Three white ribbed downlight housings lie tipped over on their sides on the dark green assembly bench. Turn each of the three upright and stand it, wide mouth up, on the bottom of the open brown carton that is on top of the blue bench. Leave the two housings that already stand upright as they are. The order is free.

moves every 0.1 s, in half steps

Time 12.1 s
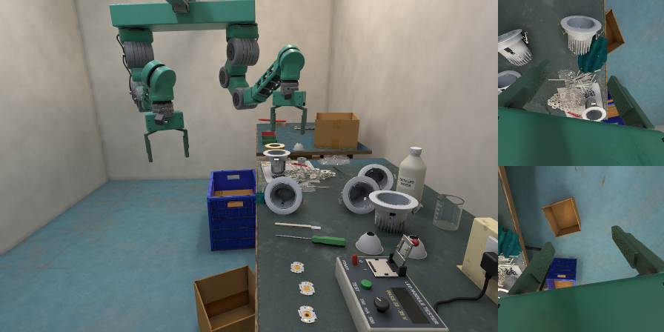C518 R430563465501600500408501461104e390521548 L531551501497600496411499545104e492524580

hold
B501497500
B505489500
B511477500
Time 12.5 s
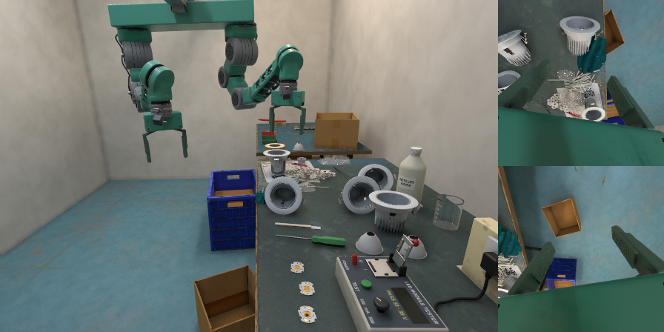C518 R429563465501600500408501461104e388521547 L530551501497600497411499545104e490524579

B516466500
B520457500
B523450500
B526444500
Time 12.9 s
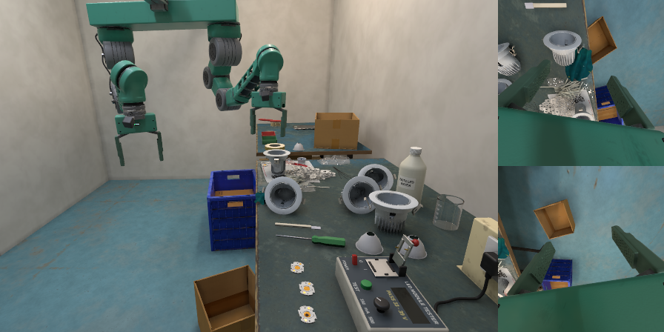C518 R408563455501600500408501461104e371521540 L509551491497600497411499545104e473524571

B527441500
B527441500
B527442499
B525447499
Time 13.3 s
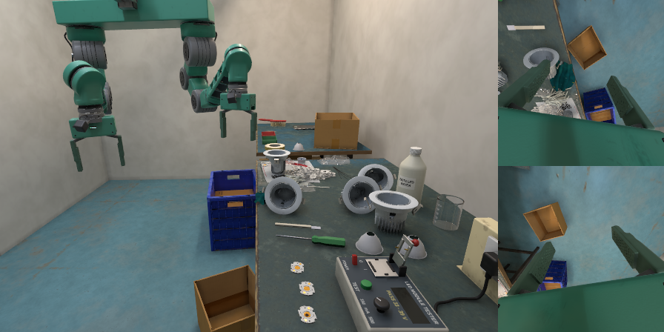C518 R382563444501600500408501461104e345521529 L483551480497600496411498545104e447524560

B522453500
B518461500
B513471500
B508482500
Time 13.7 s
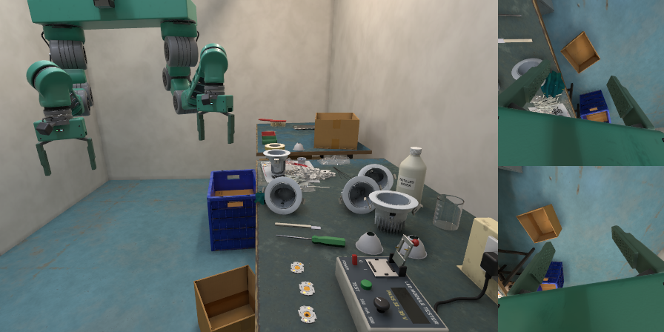C518 R366563437501600500408501461104e327521521 L467551473497600496411498545104e429524552

B503492500
hold
hold
hold
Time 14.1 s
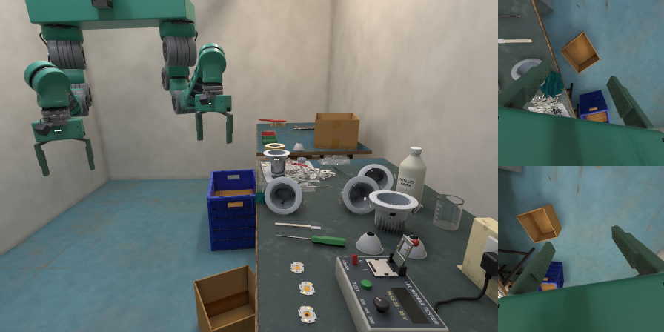C518 R366563437501600500408501461104e325521520 L467551473497600497411499545104e427524552

hold
hold
hold
L507504500500492497460
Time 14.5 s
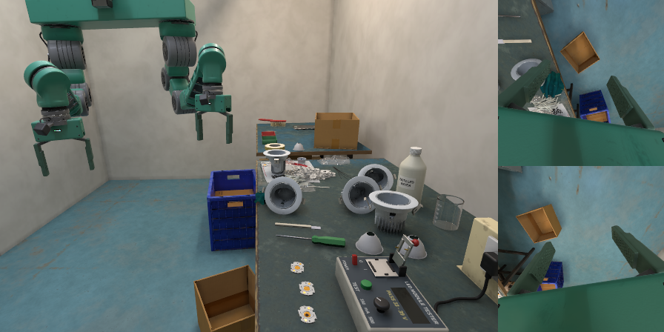C518 R366563437501600500408501461104e326521520 L467551473497600496410499544104e427524552

L516508499498482493460
L523514500499474489460
L527516501500468487500e499518502
L530518500498464486460e495508506
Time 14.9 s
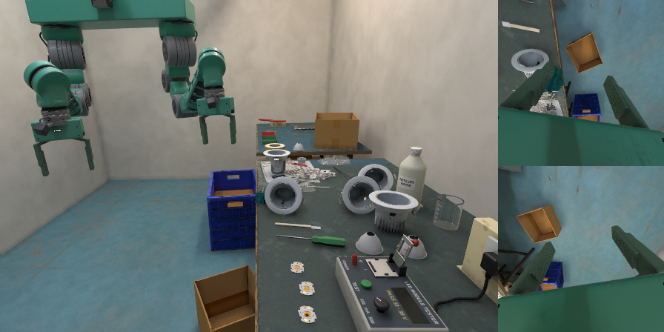C518 R365563437501600500408501461104e325521520 L472554473506600496403506525085e427528552

L531516499497464485460
L530518500497464485465
L530516500498464486500
L532516502498464486500
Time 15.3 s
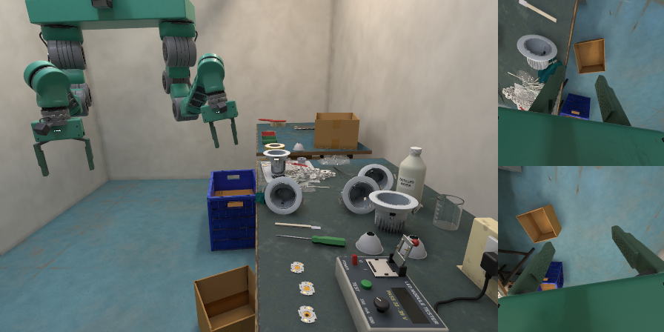C518 R365563437501600500408501461104e325521520 L478557473517598497401517498049e427532552

L532516502498464486500
L530516503497464485500
L529516502498464483500
L529516502499464484500
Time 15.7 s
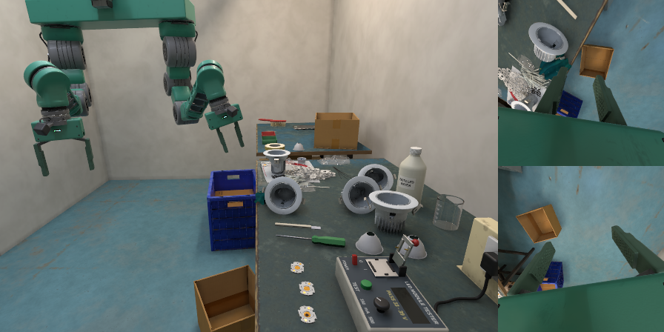C518 R365563437501600500408501461104e325521520 L485561473528596502408528472046e428536551

L530516503498464486500
L530516503498464486500
L529518505498464486500
L529516505497464485500
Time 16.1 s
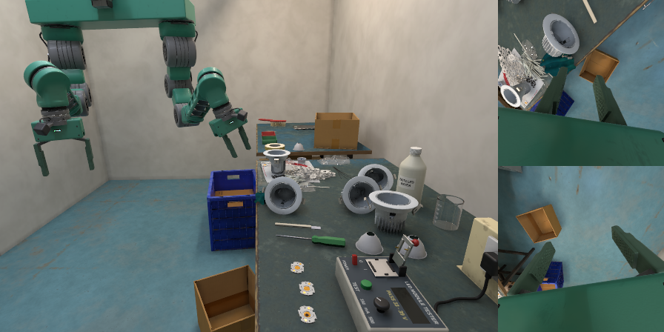C518 R365563437501600500408501461104e325521520 L491565474536593509422536449046e429538548

L529516505497464485500
L528516503498464486500
L528514503498464486500
L528514503498466486500
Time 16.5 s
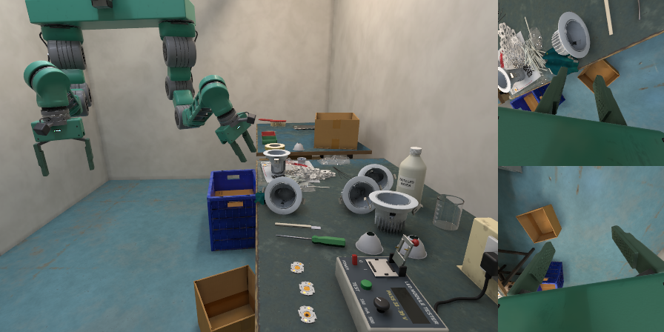C518 R365563437501600500408501461104e325521520 L497568475542589518443542429046e430539545

L526516505499466484500
L526516505499464484500
L526516505497464485500
L526514505497464485500
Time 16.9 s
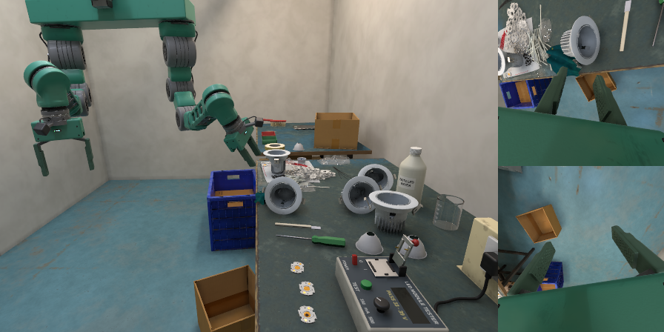C518 R365563437501600500408501461104e325521520 L503571476546584528468545417046e433540541

L525516507498464486500
L526516505498464486500
L526514505498464486500
L524514505498464486500
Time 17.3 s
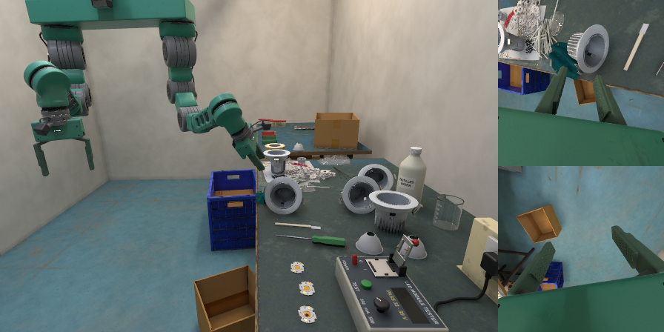C518 R365563437501600500408501461104e325521520 L508575477545580540497546411046e436540535

L525518507498466486500
L527534513497472488500
L531550522497478490500
L526554525
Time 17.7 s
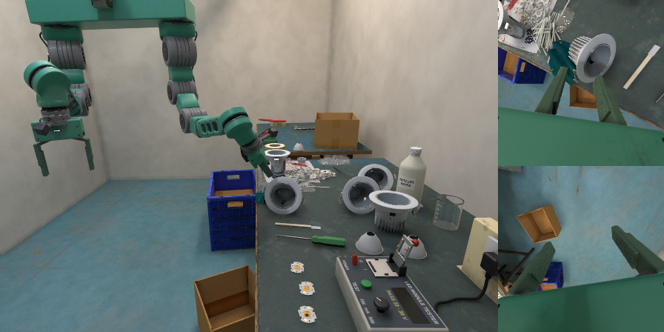C518 R365563437501600500408501461104e325521520 L514583481543577547517544412046e439541532

L520544520
L511526511
hold
hold
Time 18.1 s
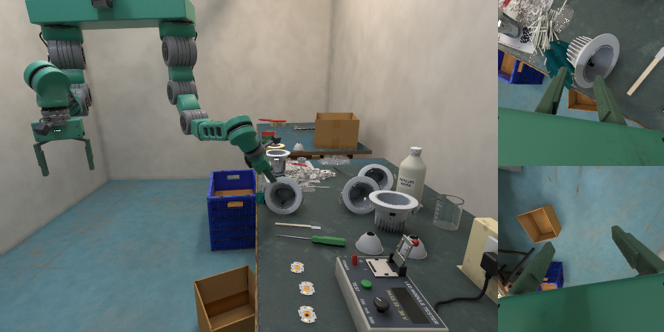C518 R365563437501600500408501461104e325521520 L516587483543577547517544412046e439543533

hold
hold
L506500502502502507500
L513502503503504512500
L520500503504508521500
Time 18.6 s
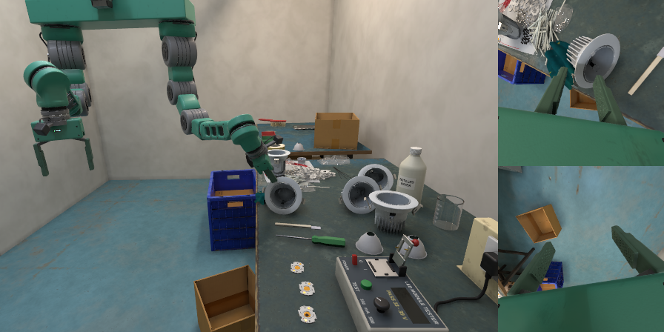C518 R365563437501600500408501461104e325521520 L518587483540578547514546412046e441542532

L521504506507512528500
L524506508507512528500
L524512511506510525500
L521522516504506518500
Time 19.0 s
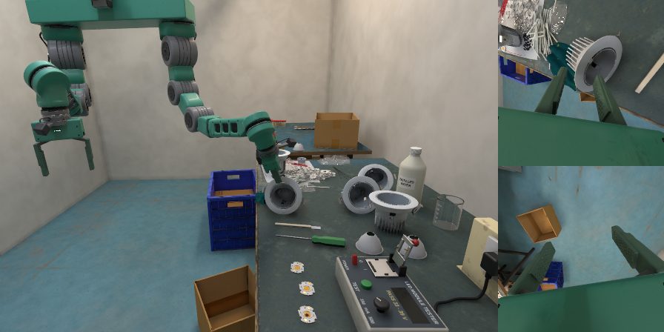C518 R365563437501600500408501461104e325521520 L523589485528583549498551414046e446539528

L517534521501504508500
L513542525
L512540524
L510534520
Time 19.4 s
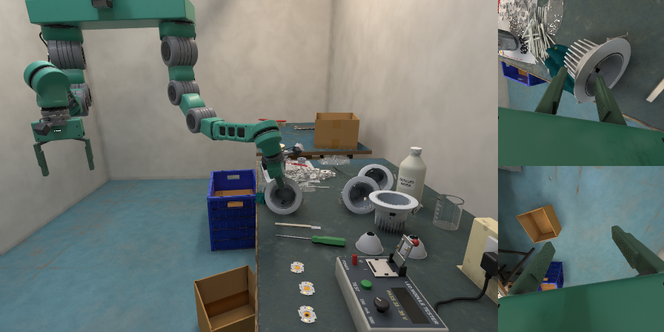C518 R365563437501600500408501461104e325521520 L526597490526583549494552415046e447541530

L511530516
L506518512
L502506504
hold
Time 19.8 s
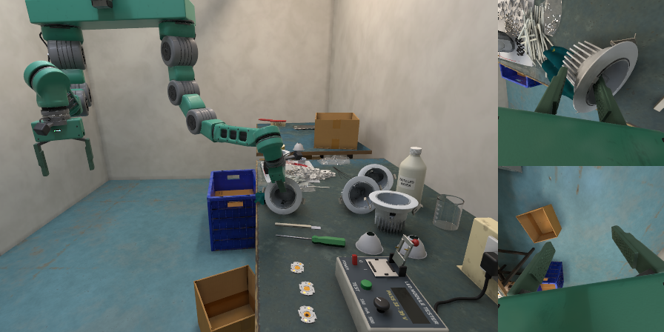C518 R365563437501600500408501461104e325521520 L527601492526583549494552415046e447542531

L498500499500500500460
L500500500500500500460
L500500500500500500460
hold
L500500500500500500460
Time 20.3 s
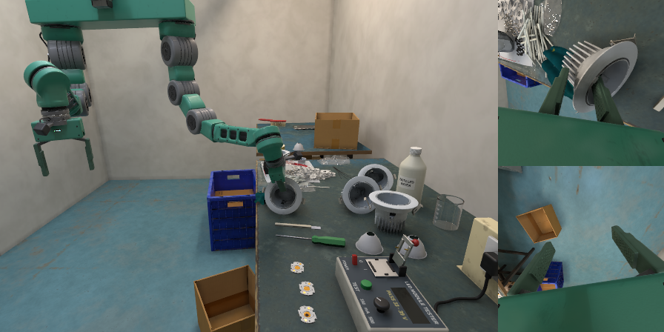C518 R365563437501600500408501461104e325521520 L527601492526583549494552414037e447542531

L500500500500500500463
hold
hold
hold
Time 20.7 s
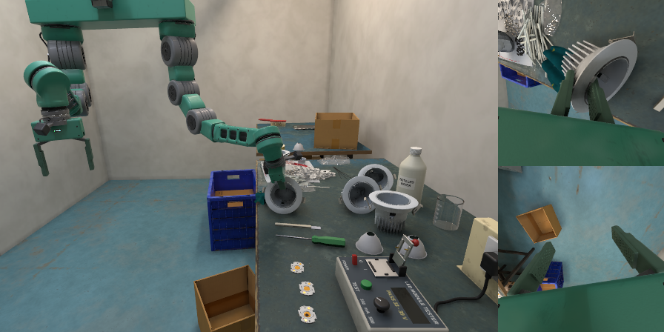C518 R365563437501600500408501461104e325521520 L527601492526583549494552415023e447542531

hold
hold
hold
L501474498
L502446497
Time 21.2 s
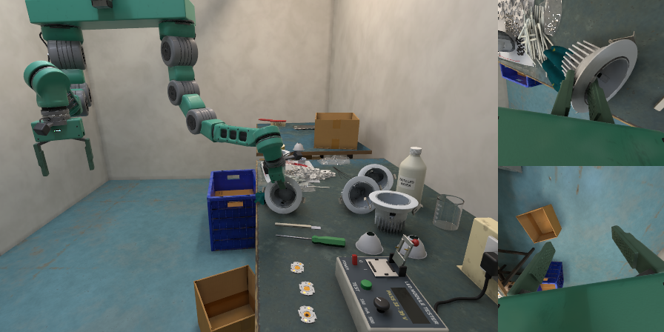C518 R365563437501600500408501461104e325521520 L527601492526583549494552415023e447542531

L506420495494496498500
L511412496490492497500
L518426496481486495500
L521446496475480493500
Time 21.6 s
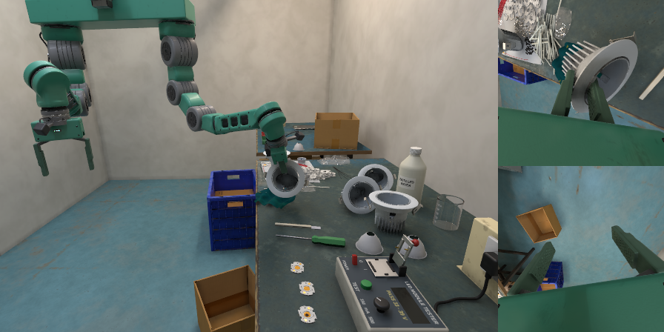C518 R365563437501600500408501461104e325521520 L529584491525587543499544410023e448539532

L524458495472478494500
L525460494472478494500
L525462494472478491500
L525460494472476491500
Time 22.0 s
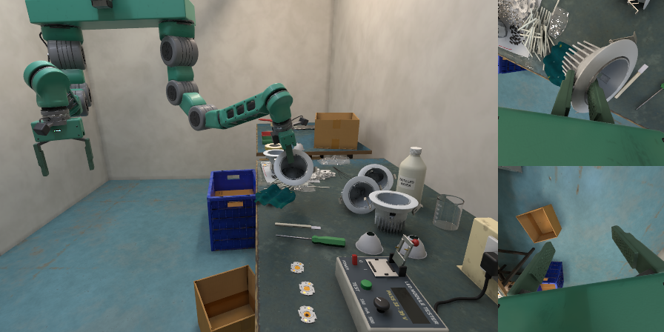C518 R365563437501600500408501461104e325521520 L534576490523593527517524404023e450539533

L524462495472476494500
L526460492470478493500
L526460492472478491500
L525460494472478491500
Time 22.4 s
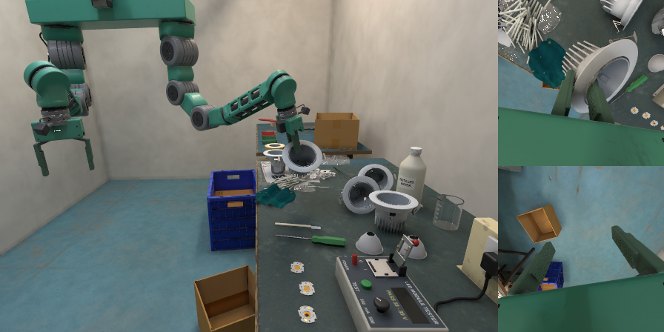C518 R365563437501600500408501461104e325521520 L539568489525596511534502406023e452539535

L525460494470478493500
L526460495470478493500
L526458495470478493500
L526458495472478494500
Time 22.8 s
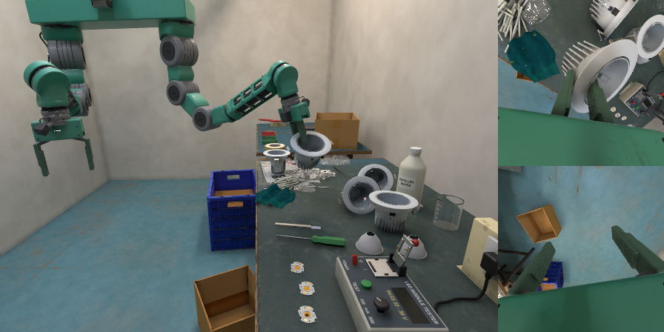C518 R365563437501600500408501461104e325521520 L544560488530595495548480415023e453540537

L526458495472478494500
L528458493470478493500
L528458496470478493500
L528456496470478493500
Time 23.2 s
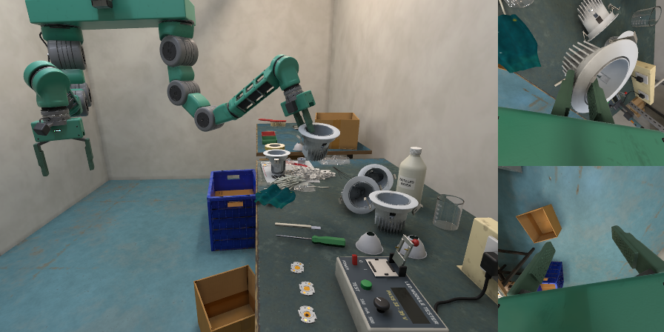C518 R365563437501600500408501461104e325521520 L549553487535592482558463428023e455541538

L528456496472478491500
L525460497473480492500
L520468497479484494500
L514478498485488496500
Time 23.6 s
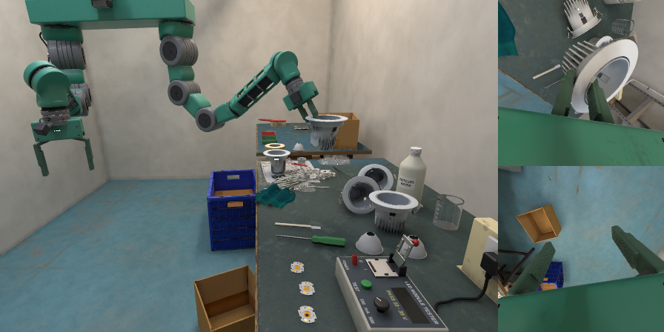C518 R365563437501600500408501461104e325521520 L555544486544585469566447448023e456541540

L507488498
L503494500497498498500
L500496500
hold
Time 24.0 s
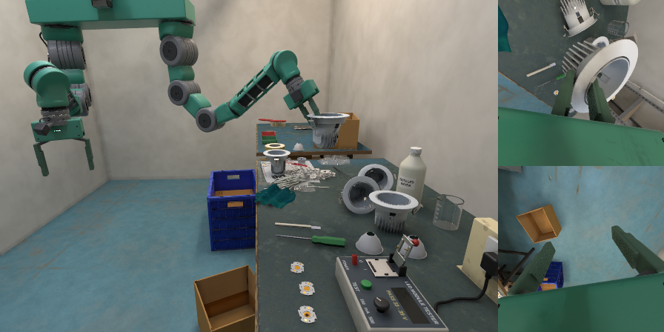C518 R365563437501600500408501461104e325521520 L556543486545583468567444451023e456542540

hold
B498501500
B493503500
L502498501498500499500 B488504500
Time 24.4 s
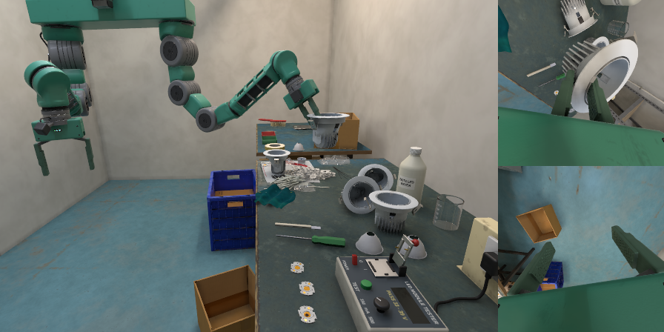C518 R366563438501600500408501461104e326521521 L556543486545583468567444451023e456542541

B484505500
B480507500
B475508500
B471510500
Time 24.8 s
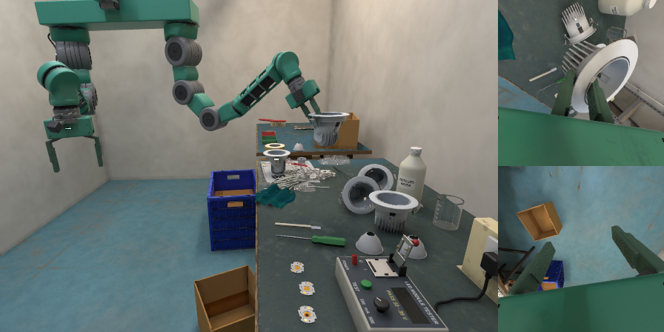C518 R369563446501600500408501461104e329521530 L559543495545583467567444452023e459542550

B467511500
L502496501 B462512500
B458513500
B455515500
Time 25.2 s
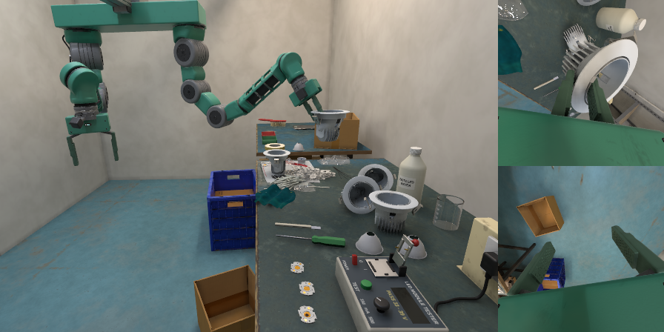C518 R374563462501600500408501461104e334521545 L565542511545583467567444452023e465542566

B452517501
B448518501
B445518500
B442519500
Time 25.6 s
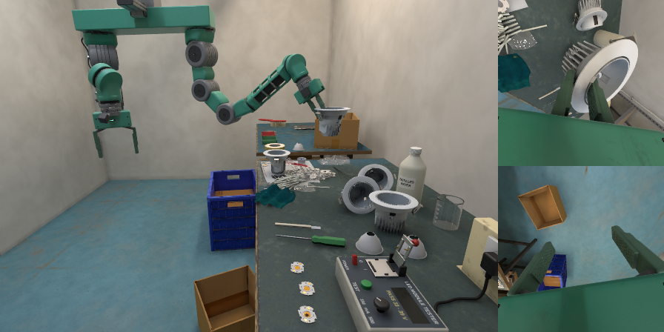C518 R383563484501600500408501461104e343521567 L573542533546583468567444452023e473542588

B440520500
B437521500
B434522500
B433522500
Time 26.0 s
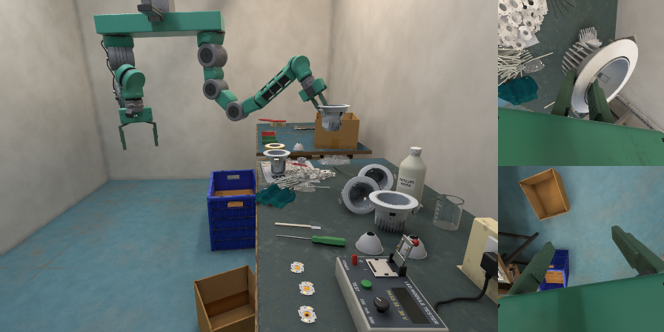C518 R391563507501600500408501461104e352521594 L581542556546583467567444452023e482542615

B432522501
B430523501
B429524500
B428524500
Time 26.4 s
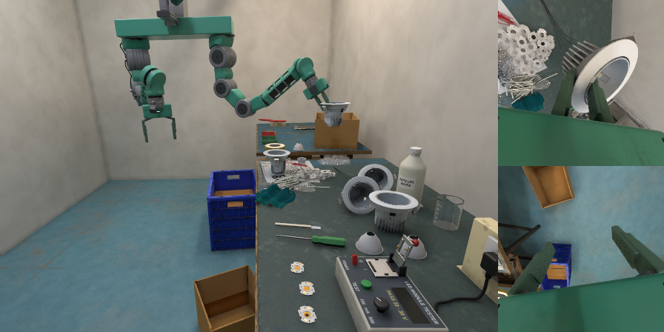C518 R403563541501600500408501461104e363521624 L593542590546583468567444452023e493542645

B429524500
B427524500
B428524500
B428524501
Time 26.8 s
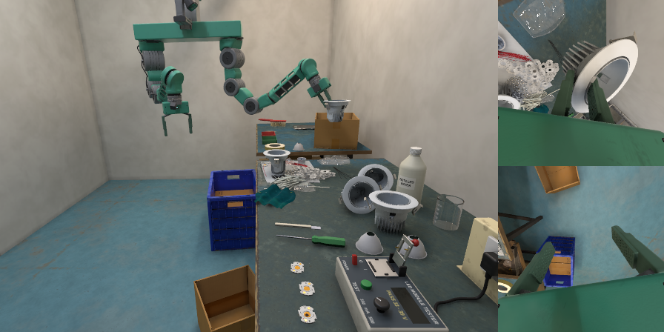C518 R414563572501600500408501461104e374521655 L604542621546583468567444452023e504542675

B430523501
B431523500
B433522500
B434522500
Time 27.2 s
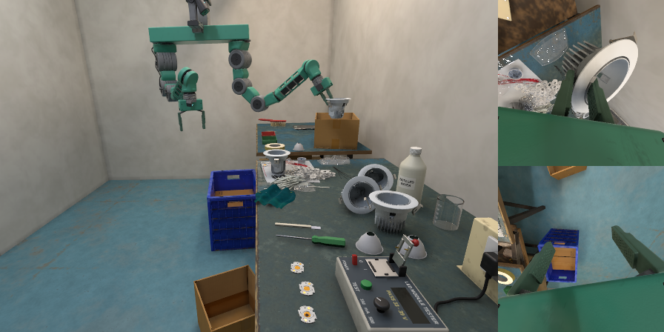C518 R425563602501600500408501461104e384521684 L615542651546583468568444452023e514542705

B436521500
B438521500
B440520500
B444519500
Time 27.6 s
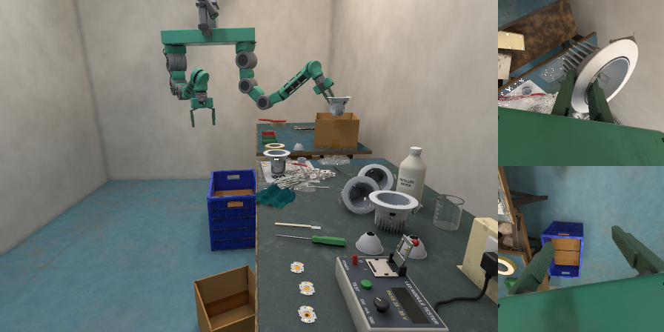C518 R434563628501600500408501461104e394521711 L624542678546583468568444452023e524542732

B447518501
B450516501
B453515500
B457514500
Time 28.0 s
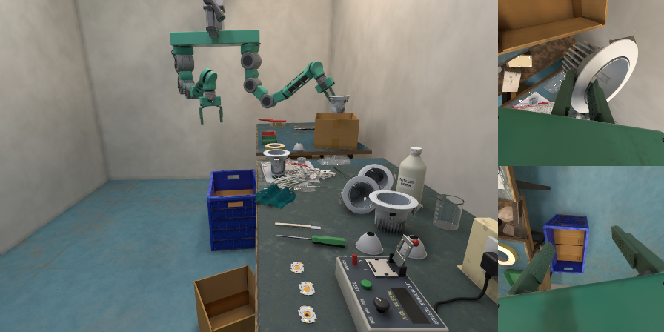C518 R442563650501600500408501461104e401521733 L632542700546583468568444452023e532542754

B461513500
B465512500
B470510500
B474509500
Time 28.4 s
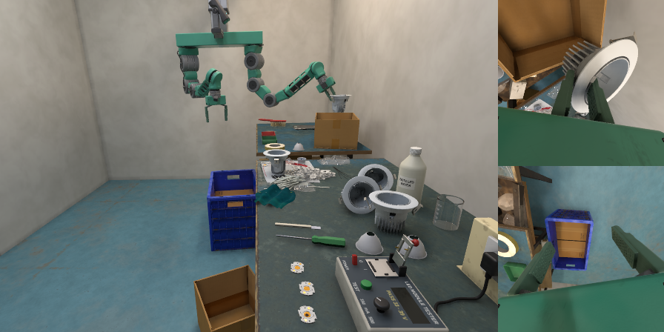C518 R447563665501600500408501461104e407521748 L637542715546583468568444452023e537542769

B478507500
B483506500
B488504500
B492503500
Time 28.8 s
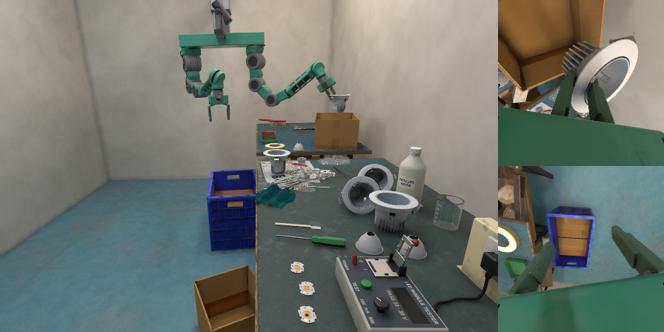C518 R450563673501600500408501461104e410521756 L640542723546583468568444452023e540542777

hold
hold
hold
hold
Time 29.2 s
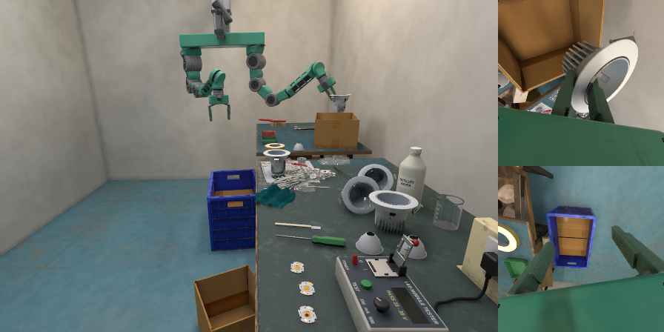C518 R450563673501600500408501461104e410521757 L640542723546583468568444452023e540542777

hold
L525510504503496500500
L546528505504492501500
L551556506503492500500
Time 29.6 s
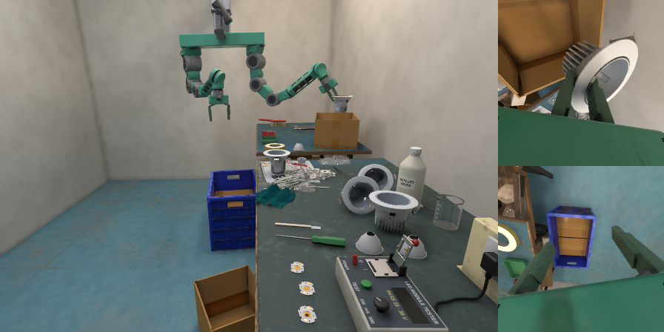C518 R450563674501600500408501461104e410521757 L645546724546584471569446453023e543541777

L539582505503494500500
L519600505
L507596500
L500596500
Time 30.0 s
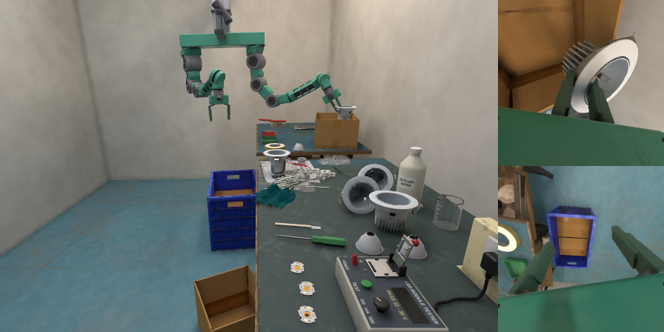C518 R450563674501600500408501461104e410521757 L650562725546585473571447454023e541544778

L498588499
L498578499
L500566500
L500560500
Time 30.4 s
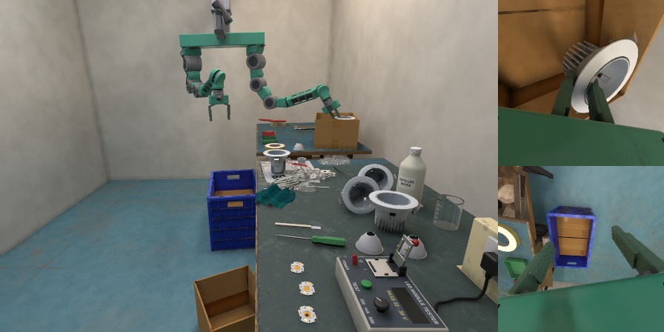C518 R450563674501600500408501461104e410521757 L650582725546585473571447454023e537547780

L500558500
L500560500
L501554498
L500546500
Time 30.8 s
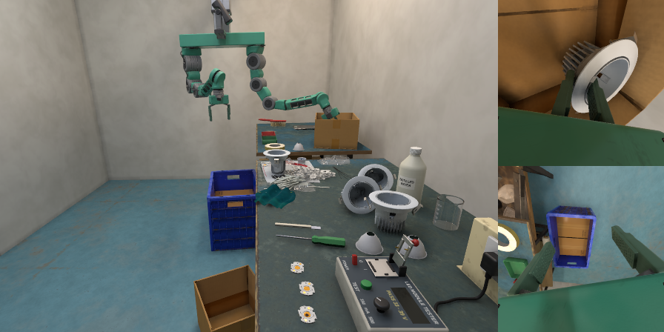C518 R450563674501600500408501461104e410521757 L650595725546585473571447454023e535548780

L500534500
L500526500
L500520500
L500510500
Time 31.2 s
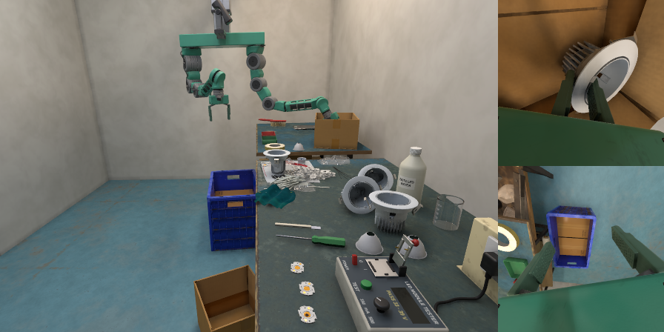C518 R450563674501600500408501461104e410521757 L650601725546584473571446454023e535549780

L500502500
L500502500
hold
L500498500498500499500
hold
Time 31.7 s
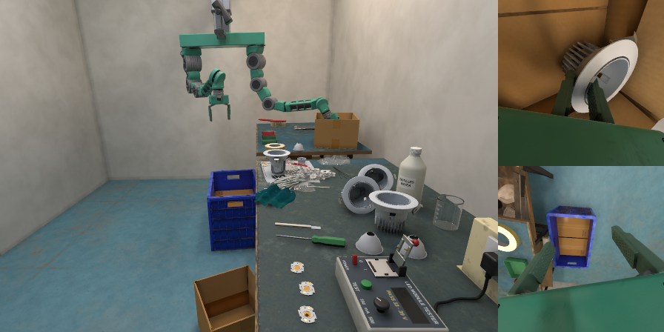C518 R451563674501600500408501461104e410521757 L650601725547584473570446454023e534549781

hold
hold
L501500498502500501516
hold
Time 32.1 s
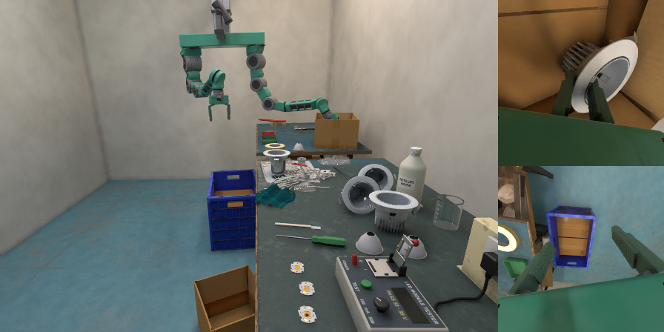C518 R450563674501600500408501461104e410521757 L650601725546584473571446454023e535549781

hold
L500500500
hold
hold
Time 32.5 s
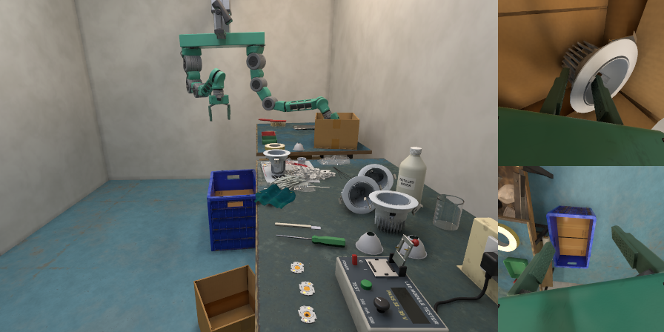C518 R451563674501600500408501461104e410521757 L651601725546584473571446454039e535549780

L499500502
L492488504
L483472509
L479456511
